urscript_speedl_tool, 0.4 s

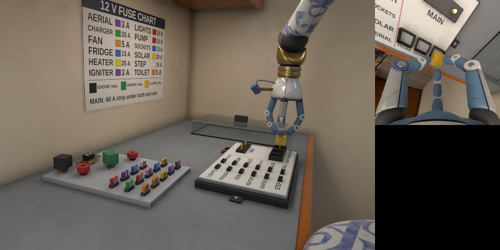R 278 168 770, 1 100 1, 42 -1 91, 29, tips 0 -23 146, 19 11 145, -19 11 146. Base. Camera 254, 1 21 98, 100 -5 0

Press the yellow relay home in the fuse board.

speedl(in_tool([0.001, 0.001, -0.002, 0.00, 0.00, 0.00]), a=5)
rq_move(232)
set_thumb([0.000, 0.014, -0.001])
set_index([-0.013, -0.006, -0.002])
set_middle([0.014, -0.006, -0.002])
set_base([0.000, 0.000, 0.000])
